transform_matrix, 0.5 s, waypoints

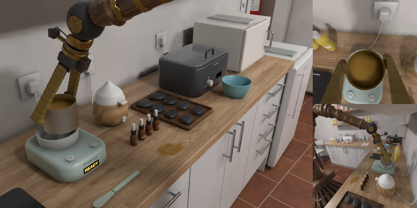R 1028 251 174, 47 12 -88, 24 -97 0, 119. Camera 284 703 611, 54 -70 -46, -79 -61 0
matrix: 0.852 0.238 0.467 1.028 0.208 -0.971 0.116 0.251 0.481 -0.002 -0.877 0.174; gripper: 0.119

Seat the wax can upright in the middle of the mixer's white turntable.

matrix: 0.851 0.246 0.464 1.037 0.210 -0.969 0.129 0.261 0.481 -0.012 -0.877 0.174; gripper: 0.110
